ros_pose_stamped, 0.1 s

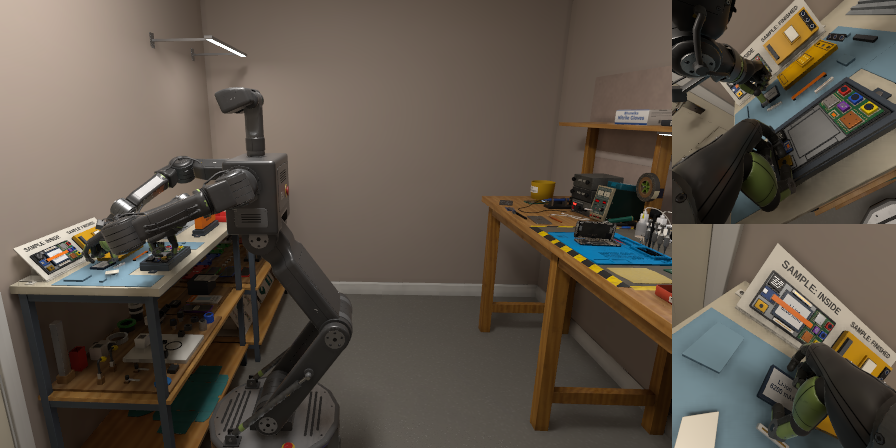R 581 59 11, -1 0 -100, 99 -10 -1, 33, tips 15 14 109, 15 80 110, 7 43 74, -10 40 66, -21 39 60. L 352 61 32, 0 0 -100, -100 2 0, 4, tips 18 -33 107, 19 -59 108, 6 -45 62, -10 -42 56, -22 -42 51. Base. Camera -300 1425 518, 4 -97 -25, -100 -4 -1
right_pose: {position: {x: 0.5809, y: 0.0587, z: 0.0107}, orientation: {x: -0.742, y: -0.670, z: 0.003, w: 0.002}}
right_gripper: {position: 0.0332}
right_thumb: {thumb_x: 0.0155, thumb_y: 0.0136, thumb_z: 0.1093}
right_index: {index_x: 0.0154, index_y: 0.0802, index_z: 0.1097}
right_middle: {middle_x: 0.0066, middle_y: 0.0435, middle_z: 0.0745}
right_ring: {ring_x: -0.0097, ring_y: 0.0402, ring_z: 0.0656}
right_little: {little_x: -0.0214, little_y: 0.0393, little_z: 0.0596}
left_pose: {position: {x: 0.3521, y: 0.0613, z: 0.0322}, orientation: {x: 0.701, y: -0.713, z: -0.001, w: 0.002}}
left_gripper: {position: 0.0044}
left_thumb: {thumb_x: 0.0177, thumb_y: -0.0326, thumb_z: 0.1067}
left_index: {index_x: 0.0193, index_y: -0.0589, index_z: 0.1083}
left_middle: {middle_x: 0.0062, middle_y: -0.0450, middle_z: 0.0623}
left_ring: {ring_x: -0.0100, ring_y: -0.0425, ring_z: 0.0560}
left_little: {little_x: -0.0218, little_y: -0.0422, little_z: 0.0512}
base: {forward: 0.0000, left: 0.0000, turn_left: 0.000}

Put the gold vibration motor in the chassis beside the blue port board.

right_pose: {position: {x: 0.5810, y: 0.0586, z: 0.0107}, orientation: {x: -0.742, y: -0.670, z: 0.003, w: 0.002}}
right_gripper: {position: 0.0335}
right_thumb: {thumb_x: 0.0154, thumb_y: 0.0134, thumb_z: 0.1093}
right_index: {index_x: 0.0154, index_y: 0.0803, index_z: 0.1098}
right_middle: {middle_x: 0.0066, middle_y: 0.0435, middle_z: 0.0737}
right_ring: {ring_x: -0.0097, ring_y: 0.0402, ring_z: 0.0657}
right_little: {little_x: -0.0211, little_y: 0.0394, little_z: 0.0591}
left_pose: {position: {x: 0.3512, y: 0.0611, z: 0.0307}, orientation: {x: 0.700, y: -0.714, z: -0.001, w: 0.002}}
left_gripper: {position: 0.0000}
left_thumb: {thumb_x: 0.0182, thumb_y: -0.0388, thumb_z: 0.1035}
left_index: {index_x: 0.0193, index_y: -0.0519, index_z: 0.1051}
left_middle: {middle_x: 0.0062, middle_y: -0.0443, middle_z: 0.0631}
left_ring: {ring_x: -0.0104, ring_y: -0.0420, ring_z: 0.0565}
left_little: {little_x: -0.0214, little_y: -0.0422, little_z: 0.0512}
base: {forward: 0.0001, left: 0.0000, turn_left: 0.000}
